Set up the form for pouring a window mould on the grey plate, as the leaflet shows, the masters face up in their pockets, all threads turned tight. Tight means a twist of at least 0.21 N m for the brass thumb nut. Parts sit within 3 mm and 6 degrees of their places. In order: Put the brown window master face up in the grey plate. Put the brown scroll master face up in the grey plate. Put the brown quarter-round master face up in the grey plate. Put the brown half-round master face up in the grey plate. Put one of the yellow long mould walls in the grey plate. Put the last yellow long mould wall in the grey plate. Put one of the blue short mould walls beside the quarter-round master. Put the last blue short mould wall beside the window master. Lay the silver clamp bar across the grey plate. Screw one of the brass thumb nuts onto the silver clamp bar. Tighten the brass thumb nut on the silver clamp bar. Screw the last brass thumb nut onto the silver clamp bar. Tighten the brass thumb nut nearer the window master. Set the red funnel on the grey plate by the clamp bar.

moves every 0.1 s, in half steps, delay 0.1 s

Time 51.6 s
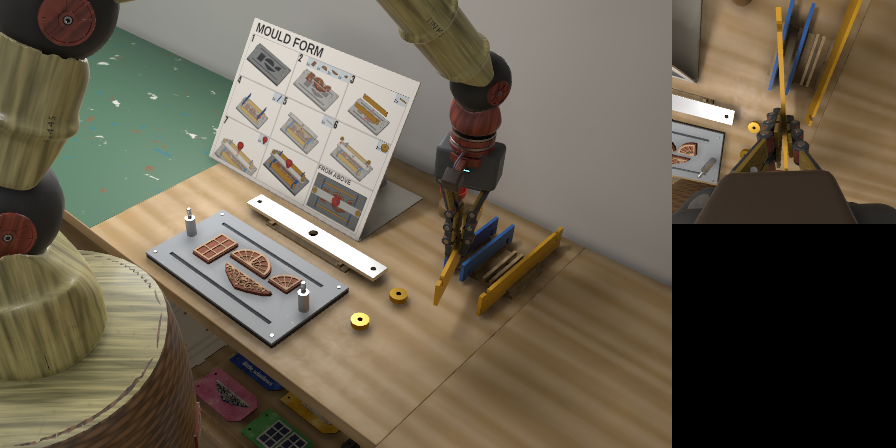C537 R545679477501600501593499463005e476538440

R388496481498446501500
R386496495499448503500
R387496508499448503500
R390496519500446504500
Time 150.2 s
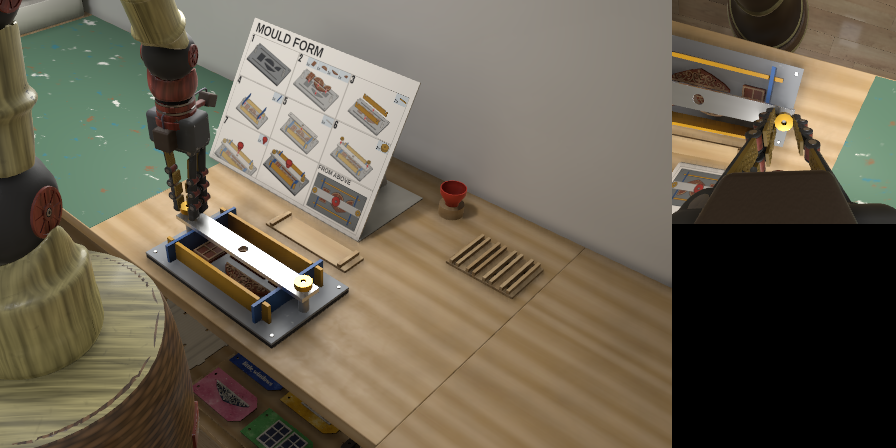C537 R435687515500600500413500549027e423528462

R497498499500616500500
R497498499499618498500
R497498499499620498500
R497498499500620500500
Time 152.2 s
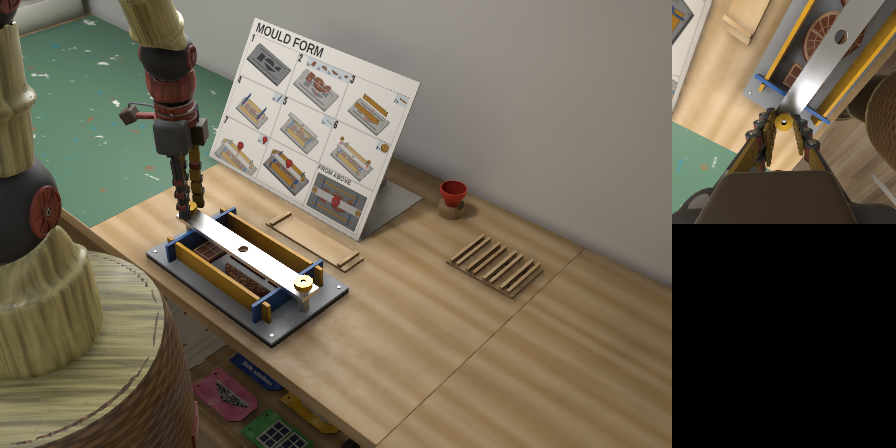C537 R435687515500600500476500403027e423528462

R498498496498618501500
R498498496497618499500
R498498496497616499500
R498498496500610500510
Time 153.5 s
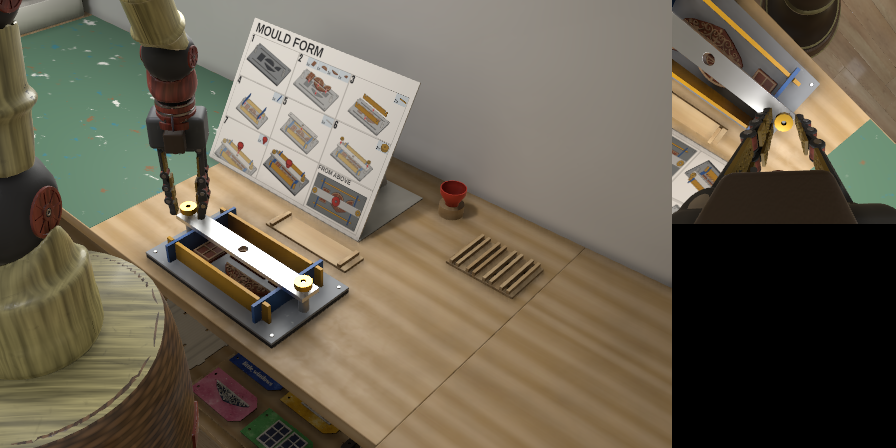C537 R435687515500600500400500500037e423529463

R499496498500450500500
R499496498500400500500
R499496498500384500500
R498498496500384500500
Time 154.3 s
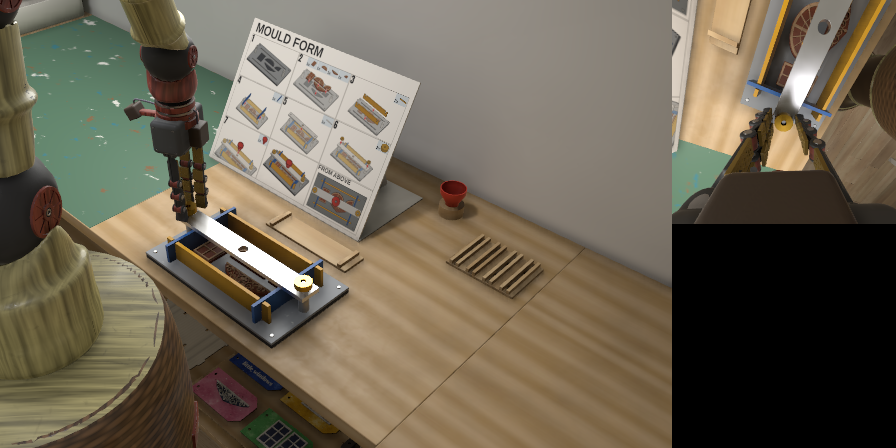C537 R435687515500600500480500402037e423529463

R499498498500382500500
R500496500500382500500
R499496498500382500500
R497496499500382500500
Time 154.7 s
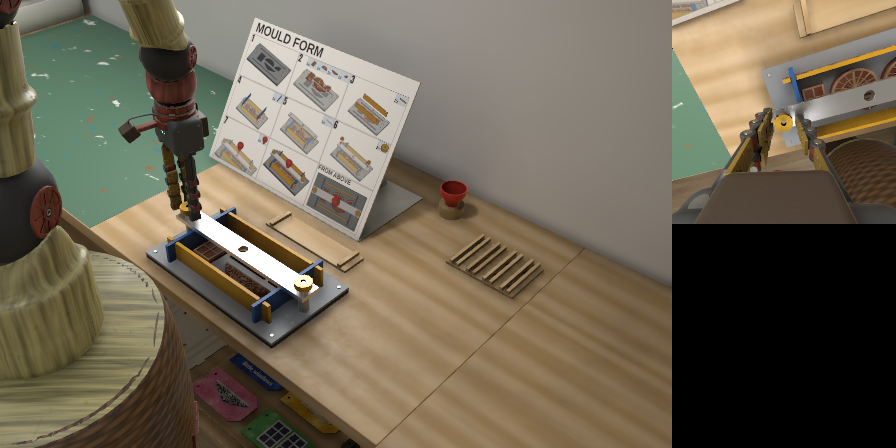C537 R435687515500600500564500423037e422529462

R497498499500384500500
R497498499500384500500
R499496498501382502500
R499496498501382502500
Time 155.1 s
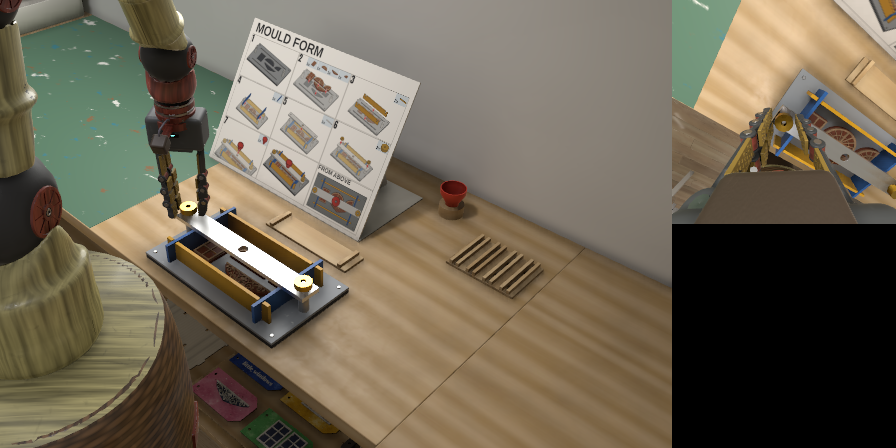C537 R435687515500600500600500501037e422529462

R499496498500382500500
R497498499500382500500
R497498497500382500500
R498496496502382499500
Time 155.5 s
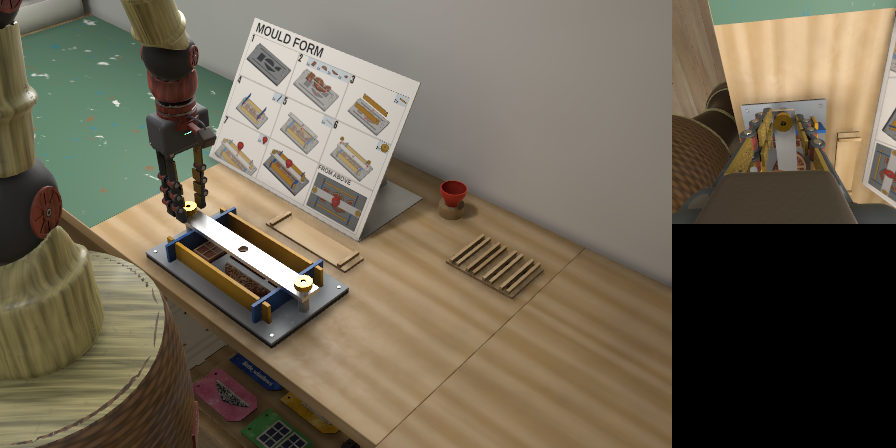C537 R435687515499600500562500578037e423529463

R498496496502382499500
R497496497500382500500
R497496499500382500500
R497496499501384502500
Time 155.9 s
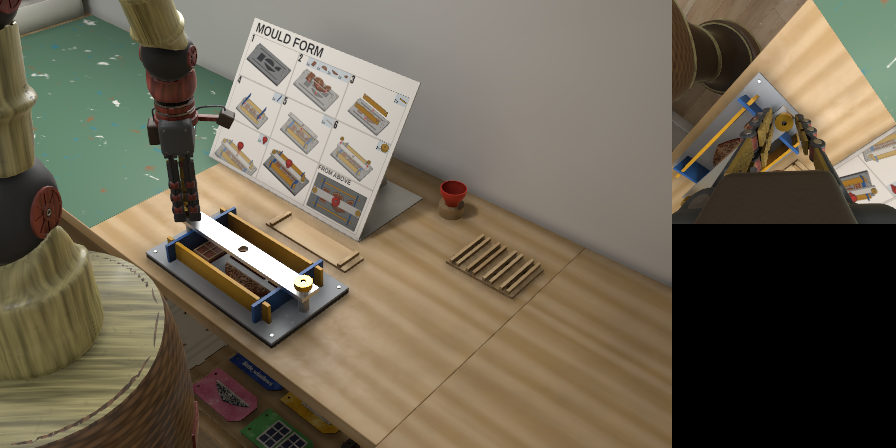C537 R435687515500600500478500598037e422529462

R498498496501384502500
R498498496500390500482
R499496498502428499500
R499496498500472500500
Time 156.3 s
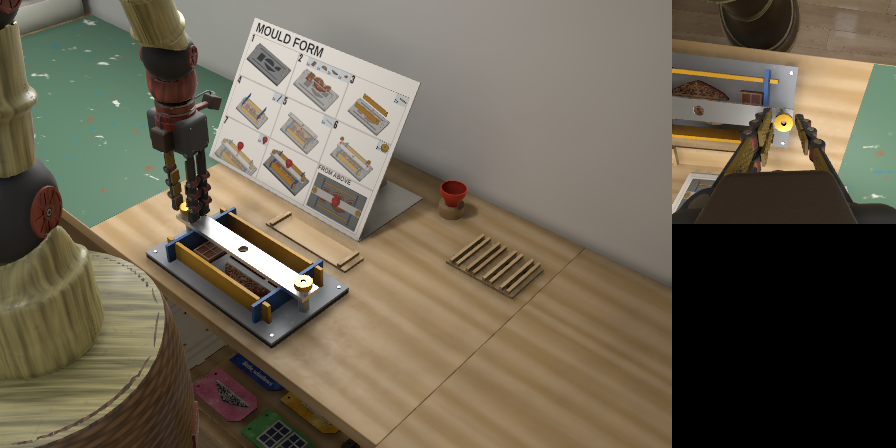C537 R435687515500600500414500551037e423529462

R499496498500494500500
hold
hold
hold
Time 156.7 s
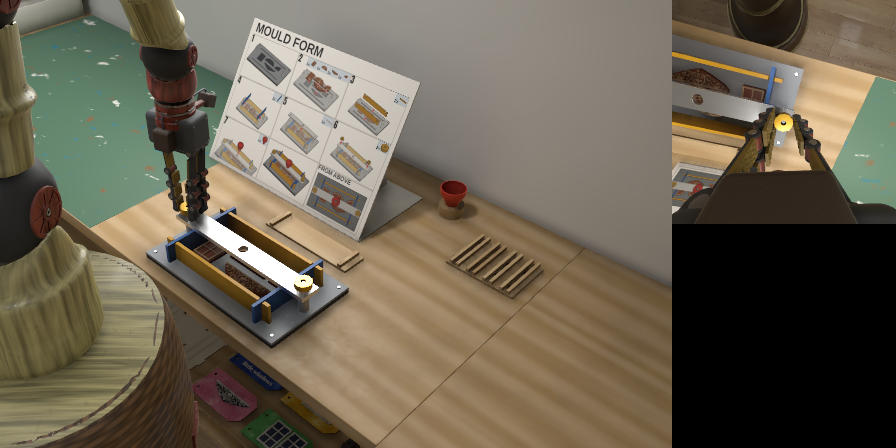C537 R435687515500600500411500545028e423529462

hold
R499496498500546500500
R499498498500592500500
R499498498499608498500
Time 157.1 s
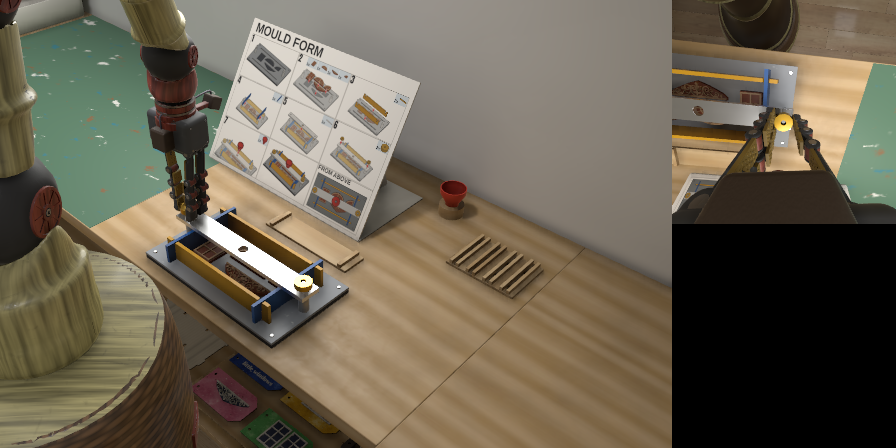C537 R435687515499600500424500565027e423529462

R499498498499610498500
R499496498500610500500
R499496498500608500500
R499496498499608498500
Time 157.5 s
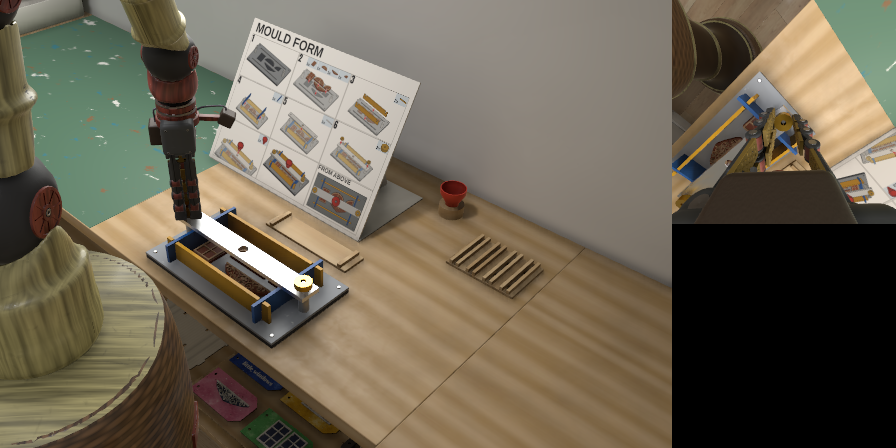C537 R435687515499600500496500600027e423529462

R499496498499610498500
R499496498500610500500
R499496498500610500500
R499496498500610500500
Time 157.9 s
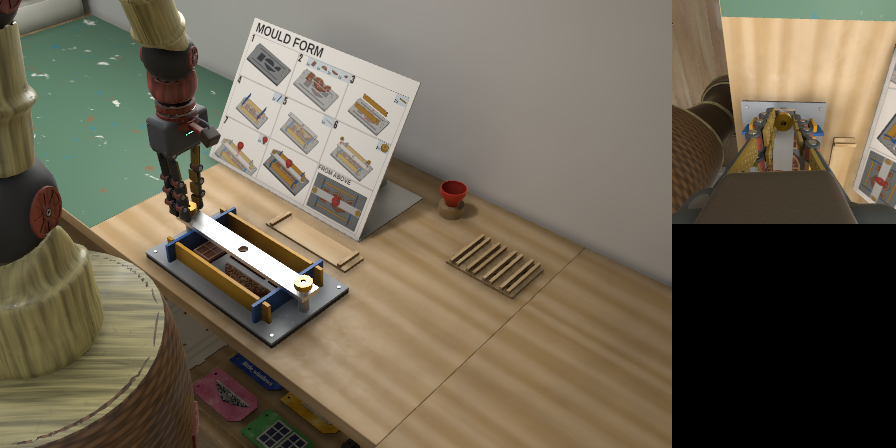C537 R435687515500600500571500571027e423529462

R499496498500610500500
R499496498500610500500
R497496499500608500500
R497496499500608500500
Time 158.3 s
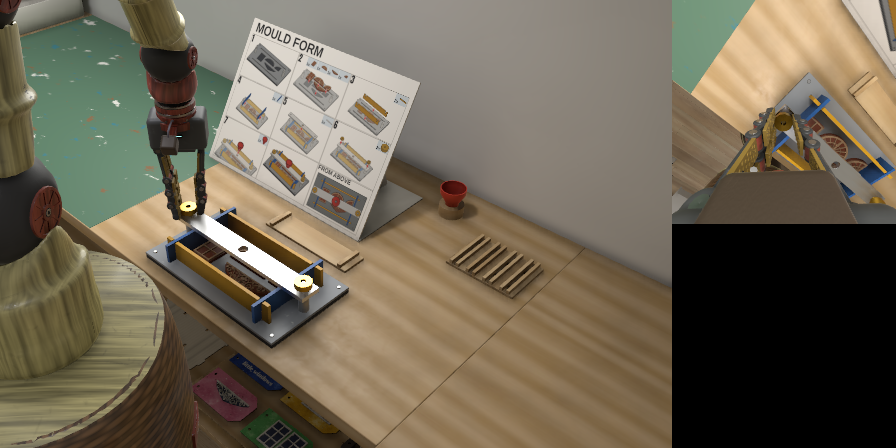C537 R435687515500600500600500496027e423529462

R497496499500610500500
R497496499500610500500
R497496499500610500500
R497496499500610500500
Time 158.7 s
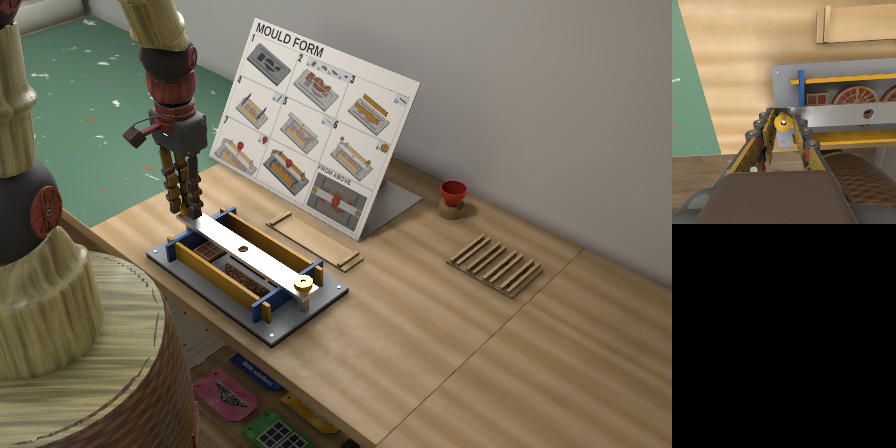C537 R435687515500600500565500424027e423529462

R497496499500610500500
R497496499500610500500
R497496499500608500500
R499496498498608501500
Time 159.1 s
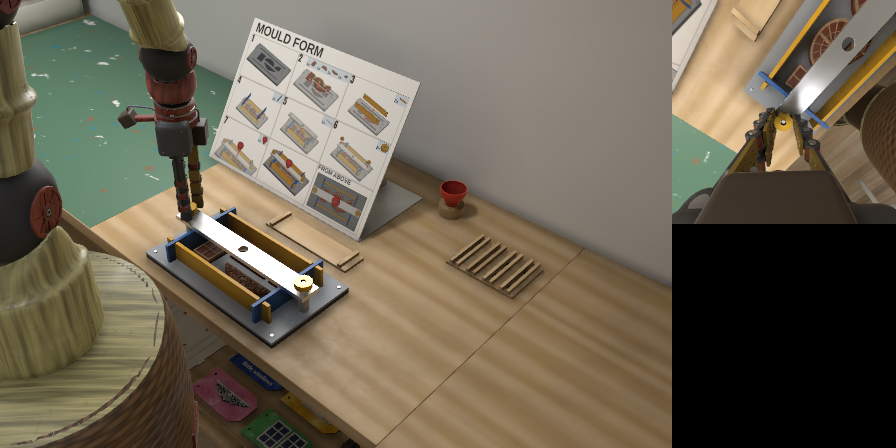C537 R435688515500600500487500401027e423529462

R499496498498610501500
R499496498499610498500
R499496498499610498500
R499496498500610500500
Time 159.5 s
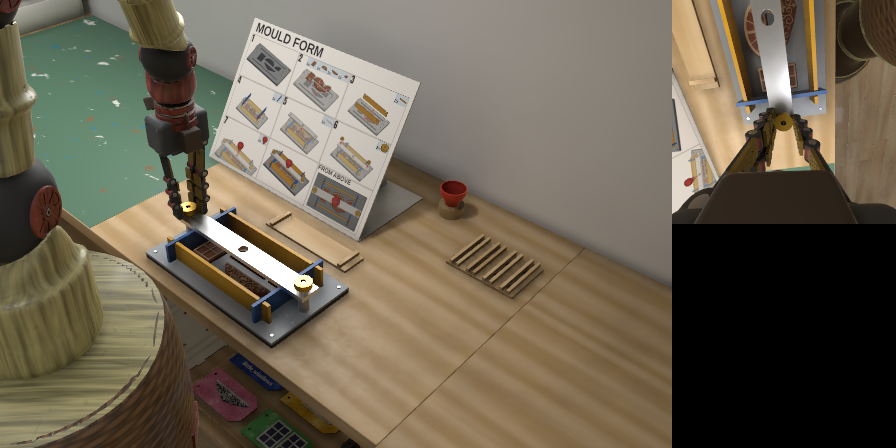C537 R434688515500600500419500442027e423529462

R499496498500602500510
R499496498500566500500
R499496498500526500500
hold
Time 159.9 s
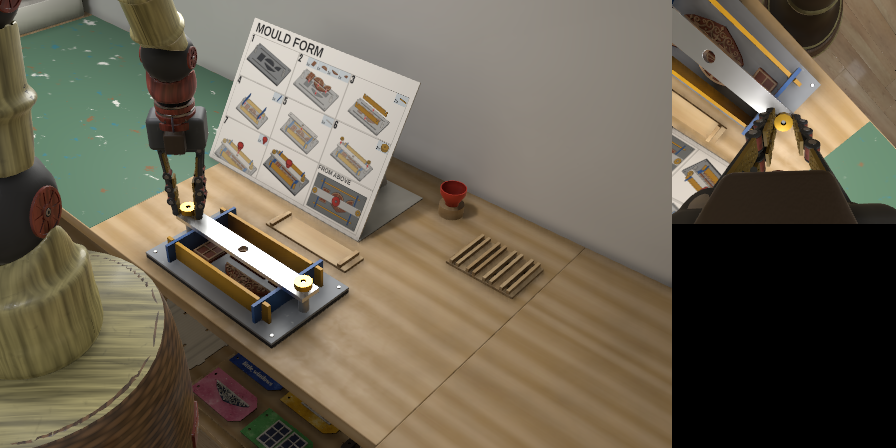C537 R434688515500600500400500499027e423529463

R499496498500500500500
hold
hold
hold
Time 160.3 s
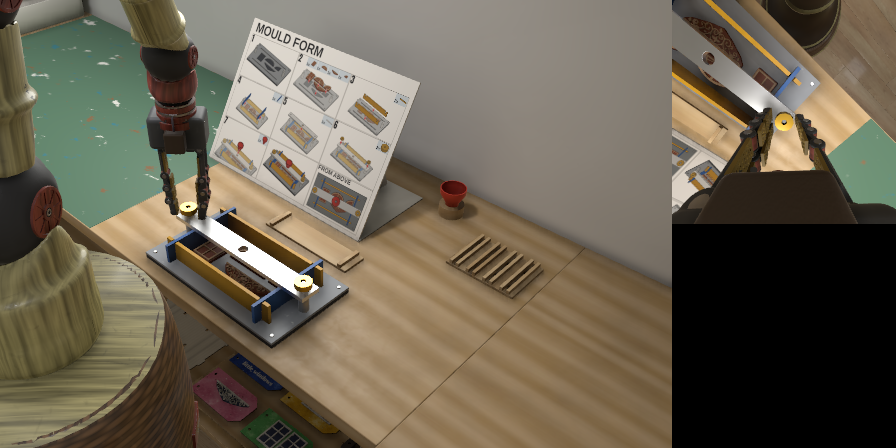C537 R435687515500600500400500500037e423529463

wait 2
R498498496500454500500
R498498496500408500500
R499496498500392500500
R499496498500392500500
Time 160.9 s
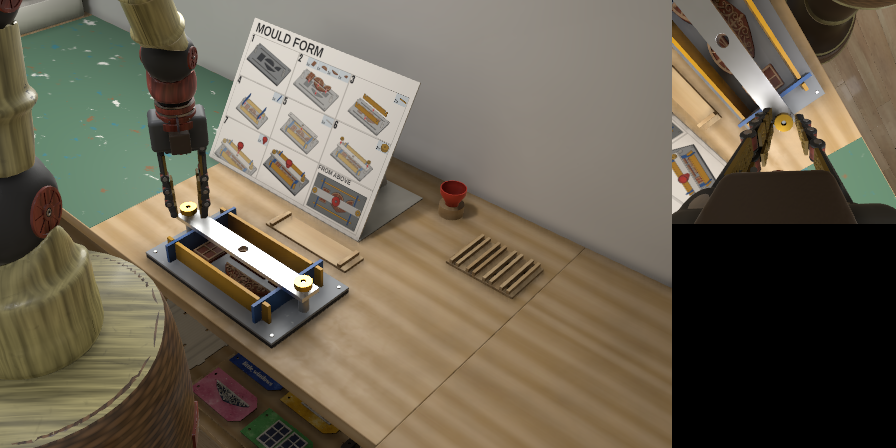C537 R435688515500600500406500466037e423529463

R499496498500390500500
R498498496501390502500
R498496496501390502500
R499496498500392500500
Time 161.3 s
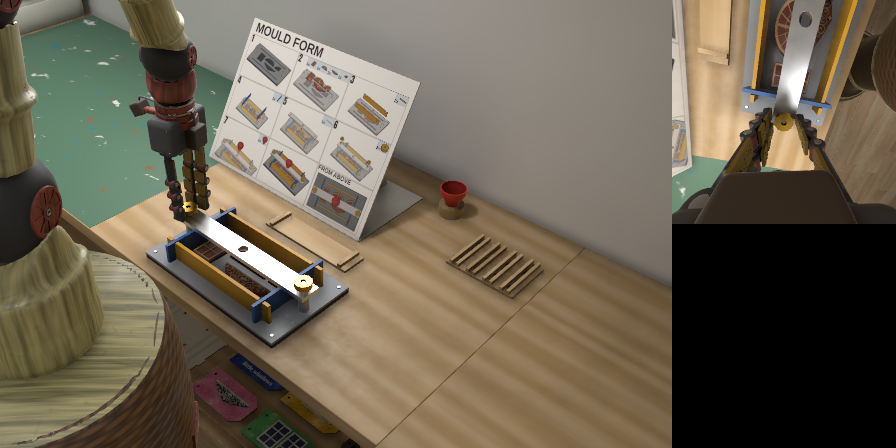C537 R435688515500600500461500408037e423529463

R499496498500392500500
R499498498500390500500
R499498498500390500500
R497496499501390502500
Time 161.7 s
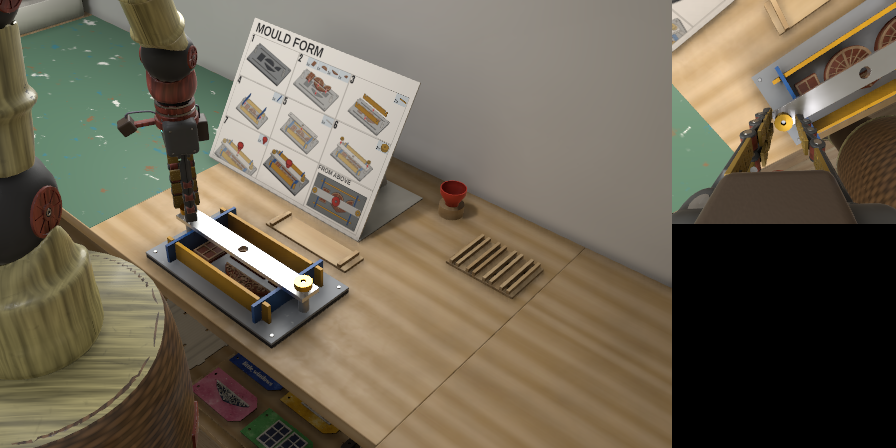C537 R435688515500600500541500409037e423529463

R497496499501392502500
R499496498502392499500
R499498498502390499500
R499498498500390500500
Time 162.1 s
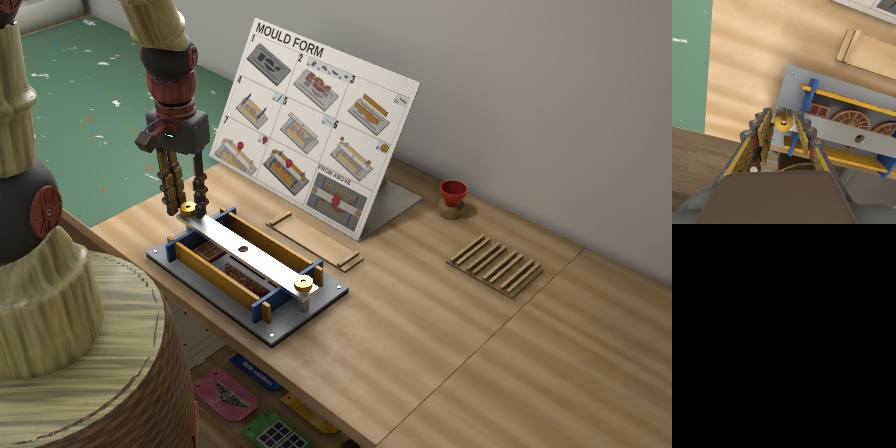C537 R435688515500600500595500468037e423529462

R499496498500390500500
R497496499500392500500
R497496499500392500500
R497496499500390500500
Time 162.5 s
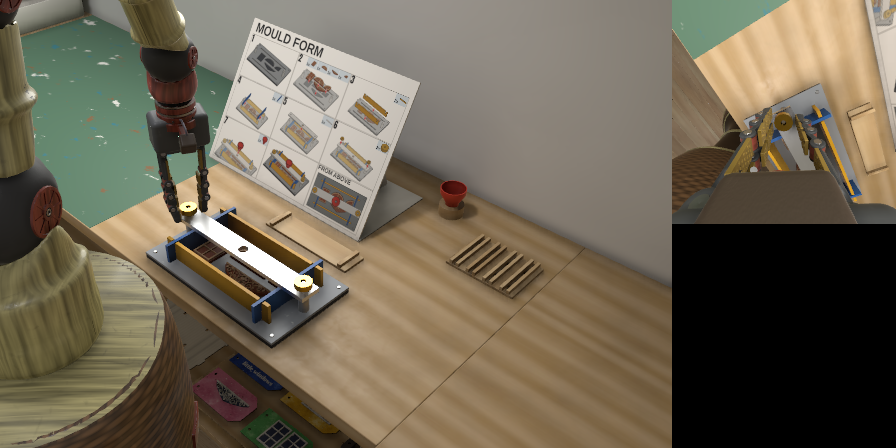C537 R435688515500600500587500549037e423529462

R497498499501390502500
R498498496501390502500
R498496496502392499500
R498496496502392499500
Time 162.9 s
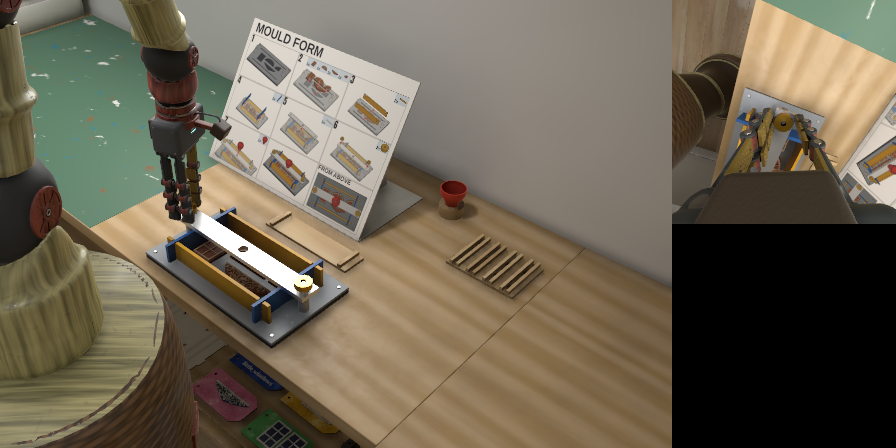C537 R435688515499600500523500597037e423529463

R497496497500390500500
R497498499500390500500
R499498498500390500500
R499496498500398500482
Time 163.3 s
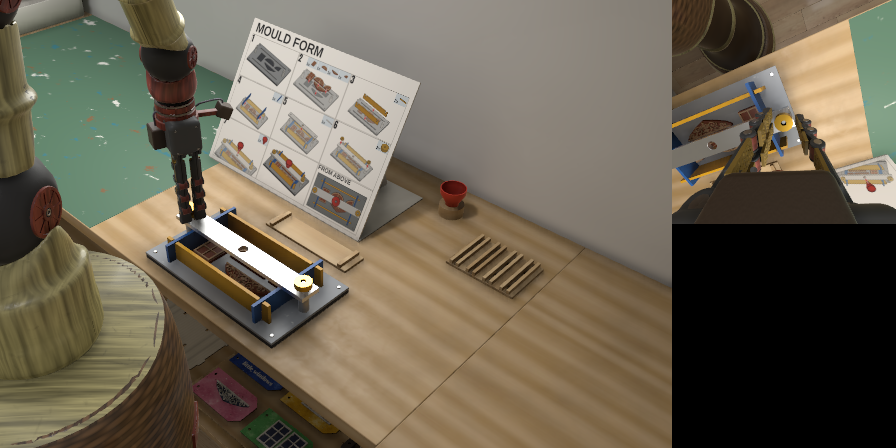C537 R434688515500600500444500583037e423529463

R499496498501436502500
R498496496501474502500
hold
hold
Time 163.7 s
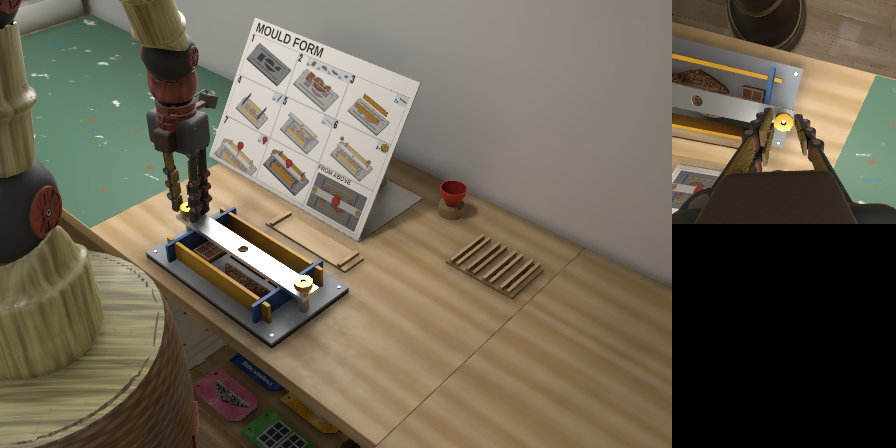C537 R435688515499600500411499545031e423529462

hold
hold
hold
R497496499499546498500
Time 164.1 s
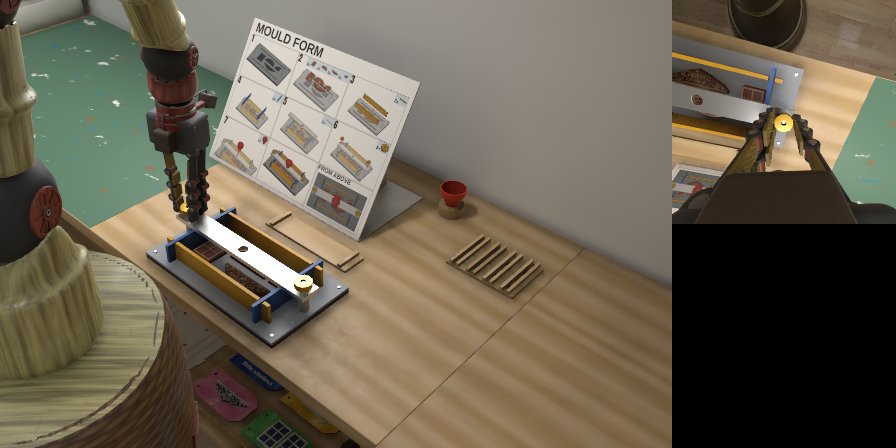C537 R435688515499600500411499545027e423529462

R497496499499592498490
R499496498499608498500
R499496498500608500500
R499496498499610498500
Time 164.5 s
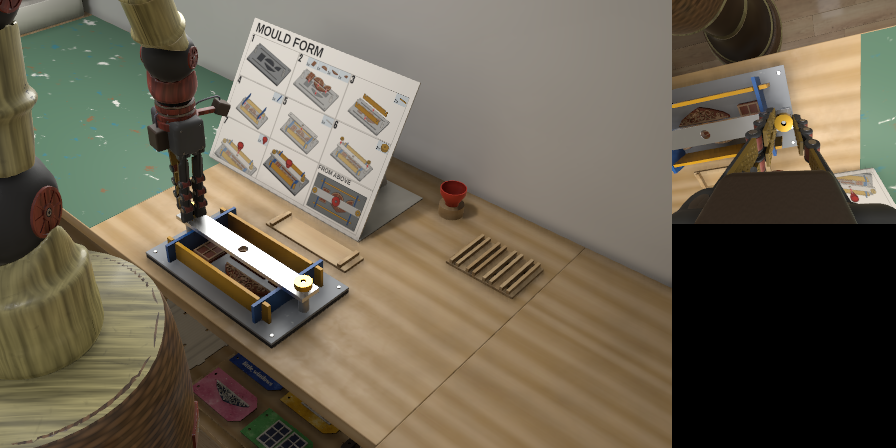C537 R434688515499600500447500585027e423529462

R499496498499610498500
R499496498500610500500
R499496498500610500500
R499496498500610500500
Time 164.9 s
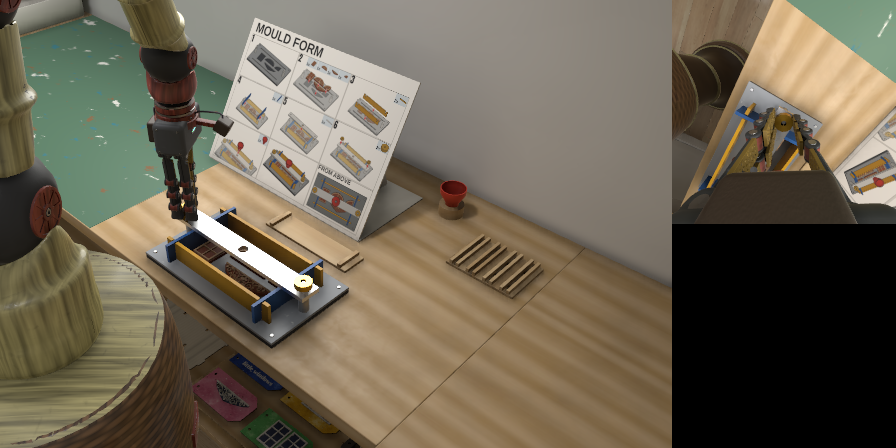C537 R435688515500600500527500596026e423529462

R499496498500610500500
R499496498500610500500
R499496498500610500500
R499496498500608500500
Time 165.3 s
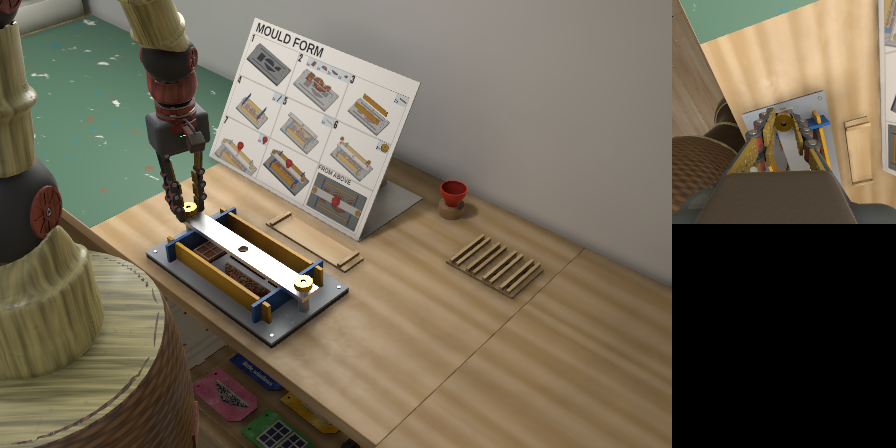C537 R435688515500600501589500545026e423529462

R498496496498608501500
R498496496498610501500
R498496496499610498500
R498496496499610498500
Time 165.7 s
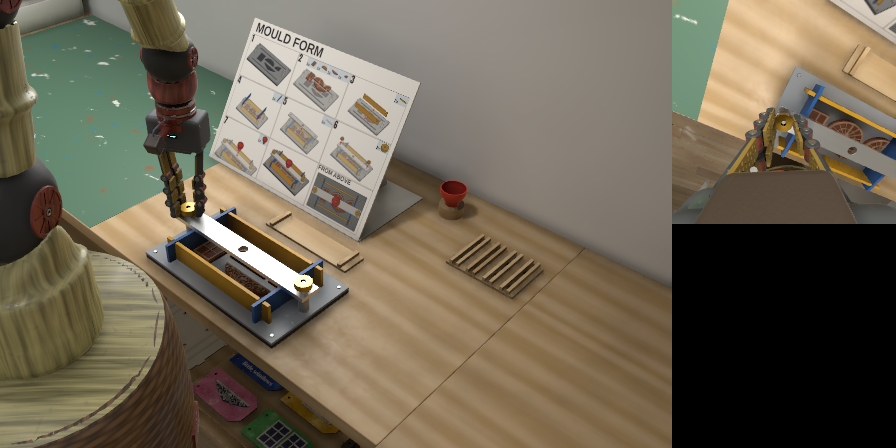C537 R435688515500600500594500465026e423529463

R498496496500610500500
R497496497500610500500
R497496497500610500500
R497496497500610500500
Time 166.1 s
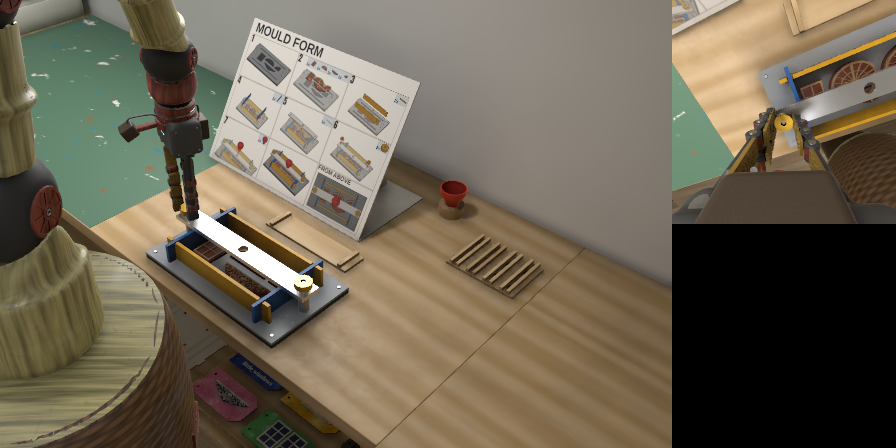C537 R435688515500600500538500407026e423529462

R497496497498610501500
R497496499498610501500
R497496499498610501500
R497496499498610501500
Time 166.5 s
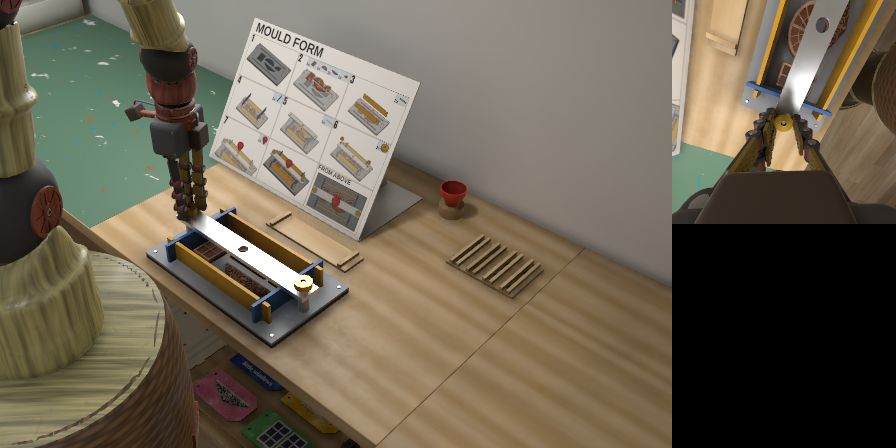C537 R435688515500600500457500410026e423529462

R497496499498608501500
R497496499500608500500
R497496499500602500510
R497496499500566500500
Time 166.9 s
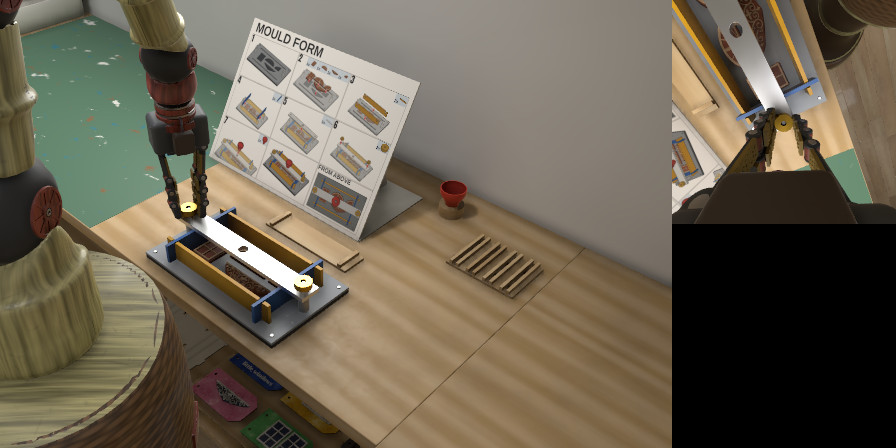C537 R435688515500600500405500470026e423529463

R497496499500528500500
hold
hold
hold
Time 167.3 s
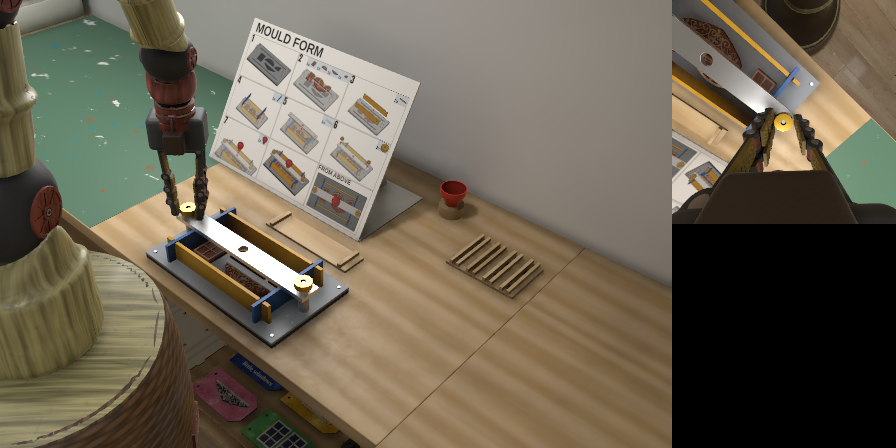C537 R434688515500600500400500501035e423529463

hold
hold
hold
R499498498500456500500
R499498498500410500500
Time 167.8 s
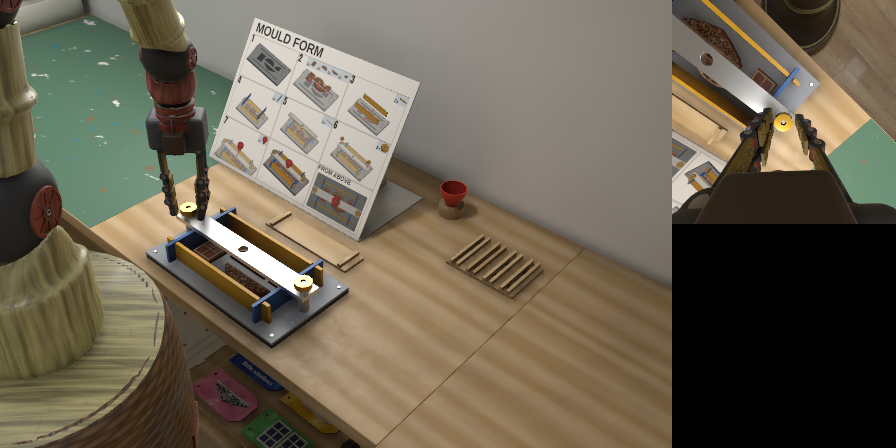C537 R434688515500600500400500496037e423529463

R499496498500394500500
R498496496500394500500
R498496496500394500500
R498498496500396500500
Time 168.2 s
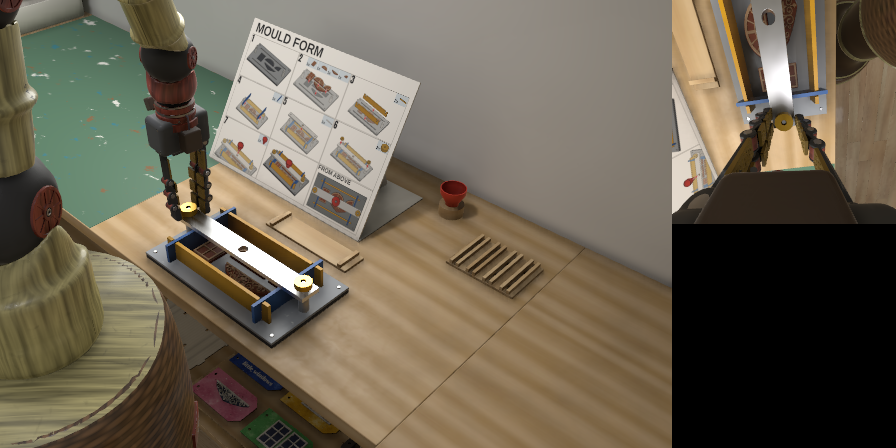C537 R435688515500600500432500426037e423529463

R499496498500396500500
R499496498500394500500
R499496498501394502500
R499498498501394502500
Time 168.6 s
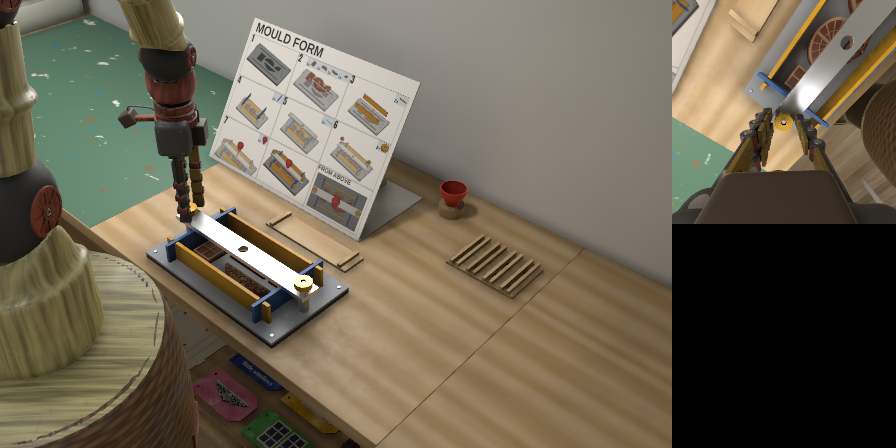C537 R435688515500600500505500400037e422529463

R499498498500394500500
R499496498500394500500
R497496499500394500500
R499496498500394500500
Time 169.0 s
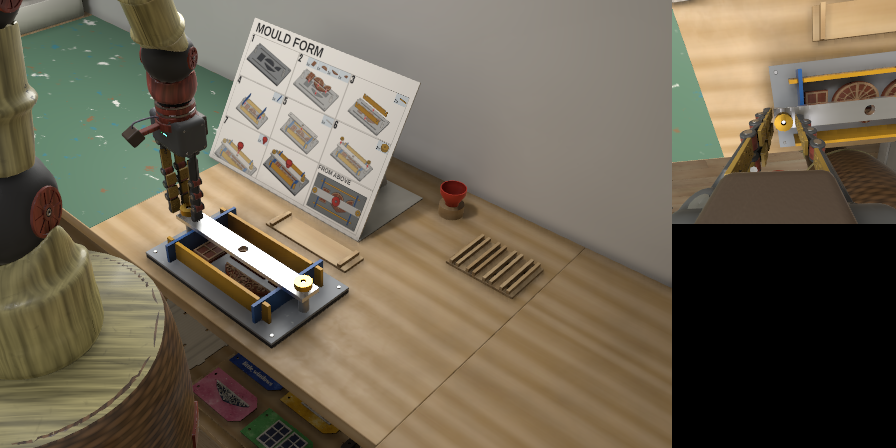C537 R435688515500600500575500434037e423529463

R499498498500394500500
R499498498501394502500
R497496499501394502500
R497496499502402499482
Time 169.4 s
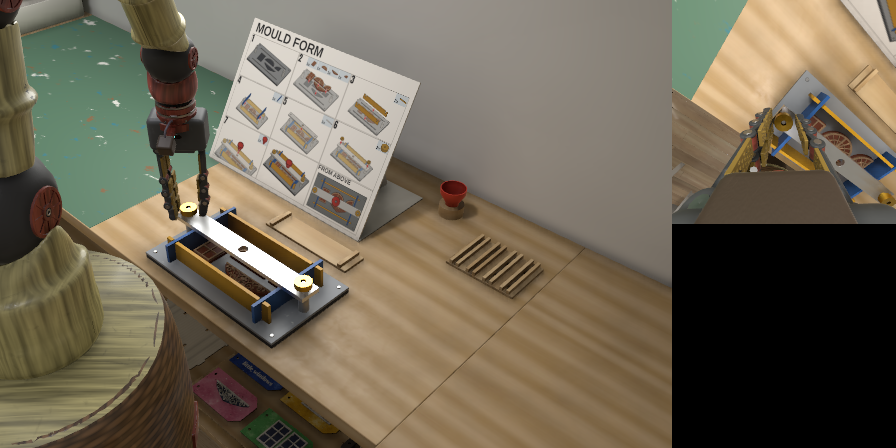C537 R435688515500600500600500509037e423529463

R499496498502436499500
R498498496500474500500
hold
hold
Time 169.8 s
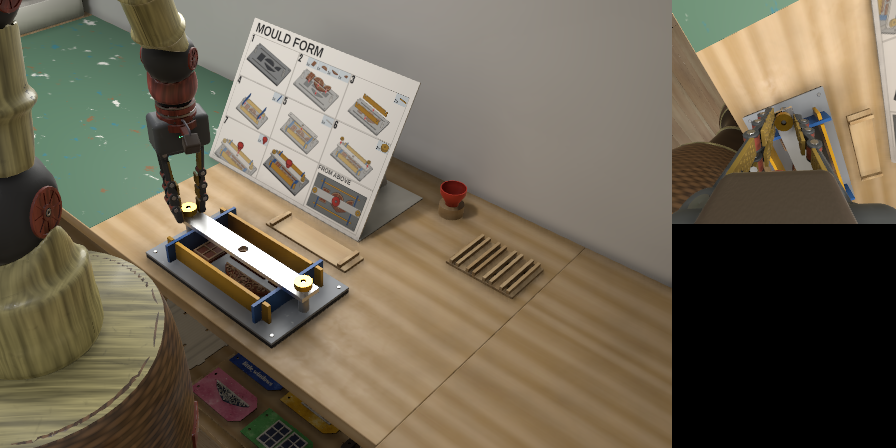C537 R435688515500600500589500546028e423529463

hold
hold
hold
R497496499500548500500
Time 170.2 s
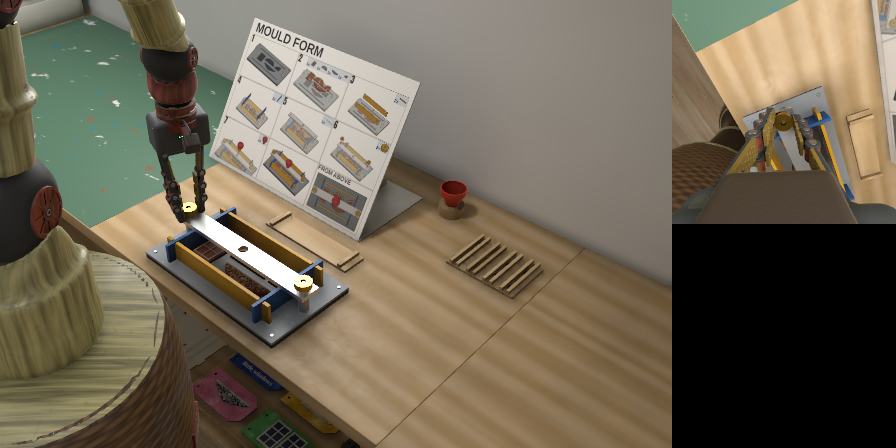C537 R435688515500600500589500546027e423529463

R499496498500596500500
R499496498500614500500
R497496499500614500500
R497496499500614500500
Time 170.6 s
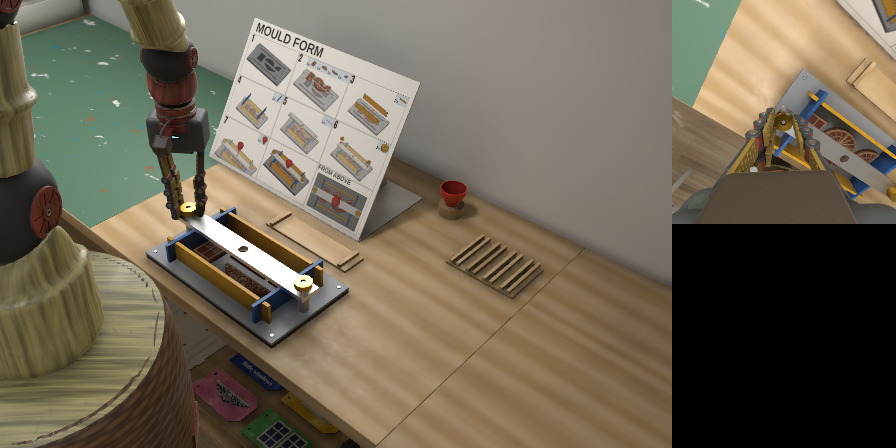C537 R435688515500600500598500480027e423529463

R497496499500614500500
R497496499499614498500
R497496499499614498500
R497496499500614500500
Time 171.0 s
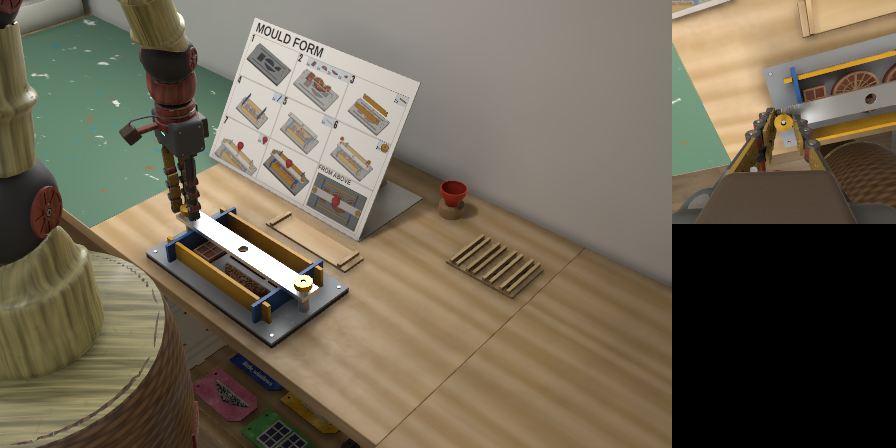C537 R435688515500600500549500413027e423529463

R499496498500616500500
R499496498500616500500
R499496498499614498500
R499496498499616498500
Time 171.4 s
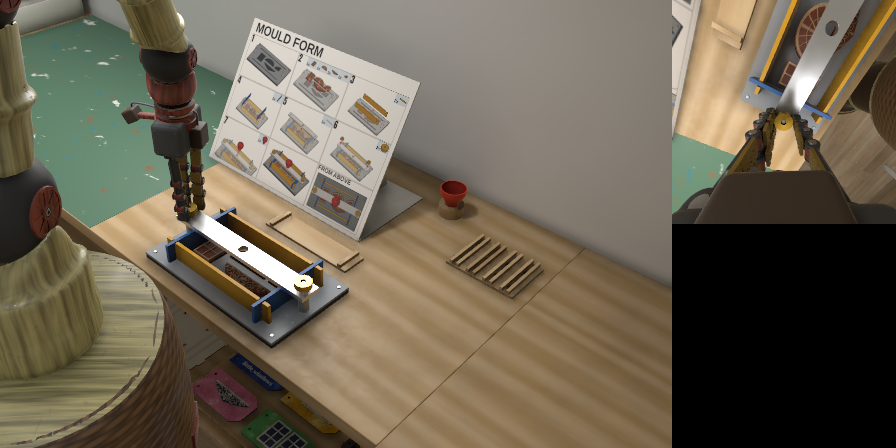C537 R434688515500600500466500406027e423529463

R500496496500616500500
R500496496500618500500
R499496494499612498500
R497496499499570498500
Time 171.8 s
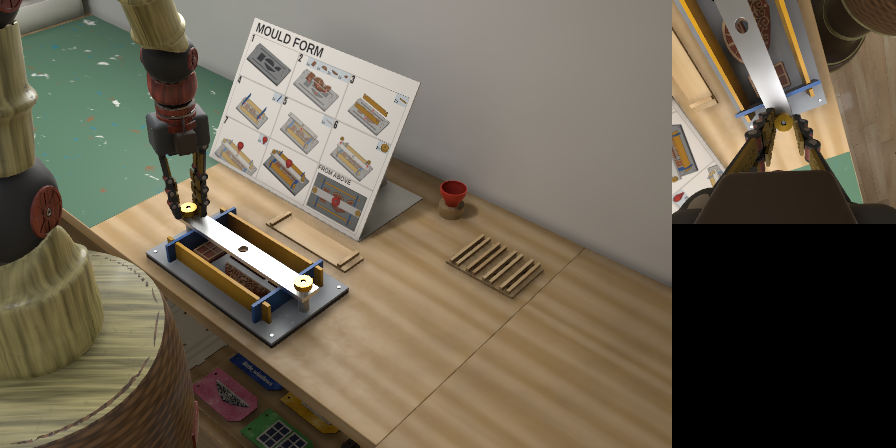C537 R435688515500600500407500464028e423529463

R498496496498526501500
hold
hold
R499496494500500500510
hold
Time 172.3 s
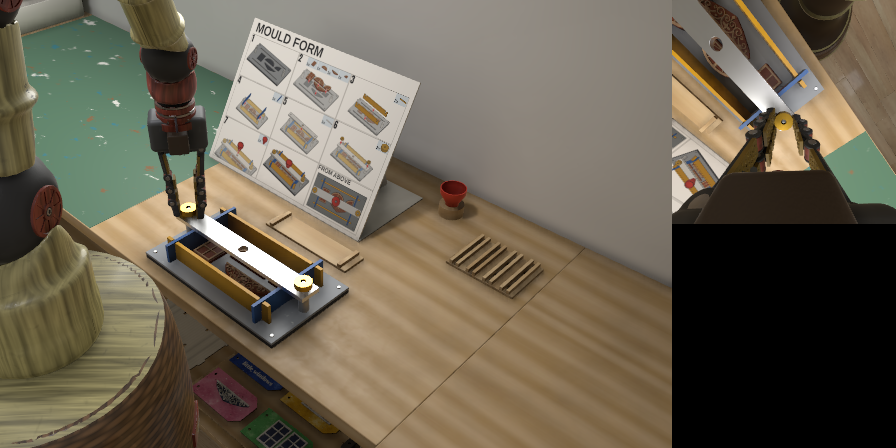C537 R435688515500600500401500484026e423529463

hold
hold
hold
hold
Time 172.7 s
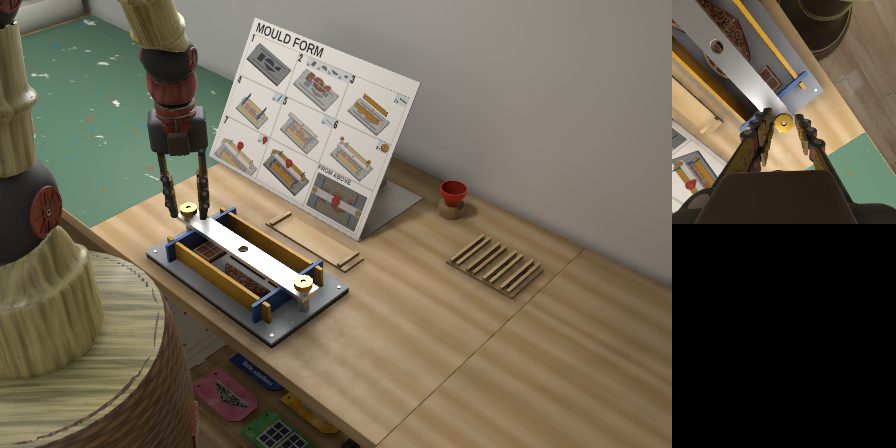C537 R435688515500600500401500484037e423529463

hold
hold
hold
R497484499
R499470498
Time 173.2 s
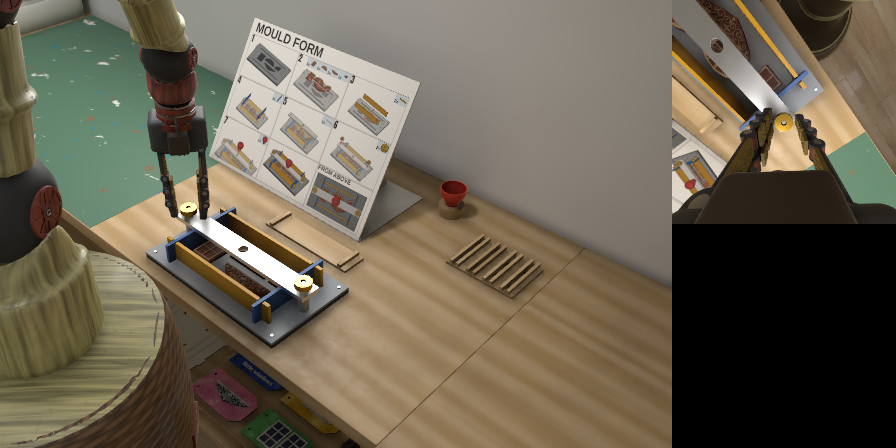C537 R435688515500600500401500483037e423529463

R506448493500496500500
R515436484500486500529
R540442468500468500500
R566462452500448500500
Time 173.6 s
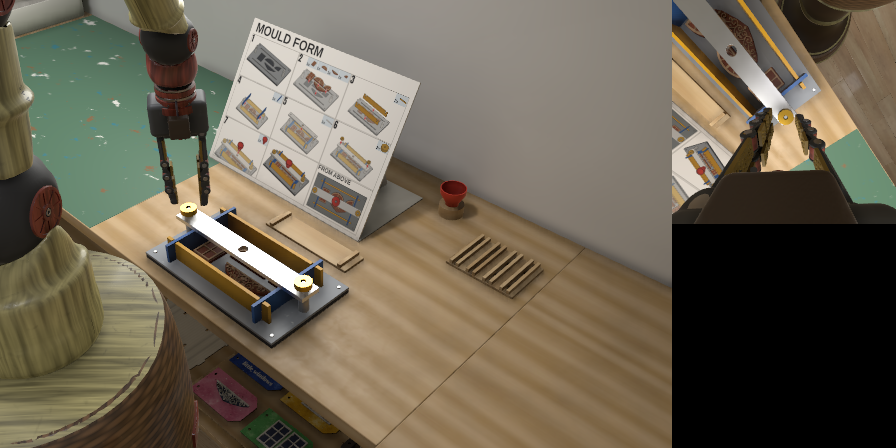C537 R436678514500600500402500479037e422523456

R586482439500434500500
R596492432499424498500
R601498427499420498500
R601498427499420498500
